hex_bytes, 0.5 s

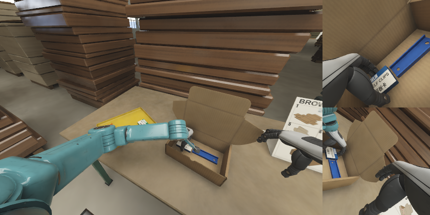R 355 323 185, 5 98 19, -4 -19 98, 88, tips 15 -4 125, 21 98 125, 4 99 125. L 128 498 346, 0 100 -1, -54 -1 -84, 60, tips 15 -9 125, 21 -84 126, 4 -84 125. Base. Head 24 37. Camera 1336, 0 59 80, 100 0 0

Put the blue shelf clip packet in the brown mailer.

8008008008008008001508008008008008008008008008007F584255E80080080060980080080080080080080C806800800800800800800
